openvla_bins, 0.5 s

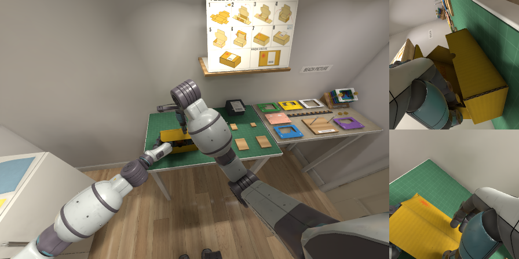R -58 -15 679, 8 78 63, -21 -60 77, 48, tips 21 24 153, 30 92 155, 6 93 154. L -181 48 739, -22 -55 81, -96 25 -9, 0, tips 22 -42 153, 31 -59 154, 6 -66 153. Base. Head -9 49. Camera 686, 0 -66 -75

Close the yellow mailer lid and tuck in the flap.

118 138 136 120 131 139 104 128 128 128 128 128 128 128 128 128 128 128 128 128 128 128 5 125 138 130 129 118 131 128 127 128 128 128 128 128 128
